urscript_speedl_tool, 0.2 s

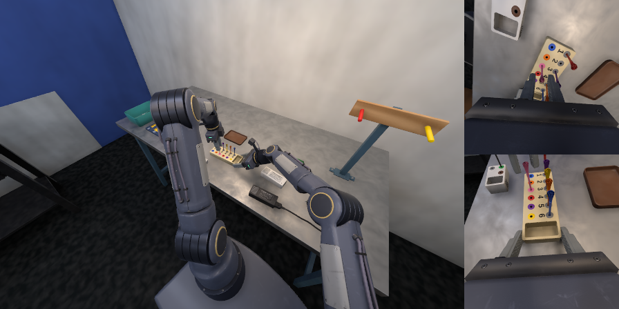R 38 621 541, -65 64 41, 54 0 84, 70. L -69 560 587, 17 98 -4, 22 0 98, 22. Camera 1502, 0 73 69, 100 0 0

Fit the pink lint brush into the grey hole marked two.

speedl(in_tool([0.000, 0.000, 0.000, 0.00, 0.00, 0.00]), a=5) # right
rq_move(108) # right
speedl(in_tool([0.011, 0.000, 0.055, 0.00, 0.00, 0.00]), a=5) # left
rq_move(204) # left
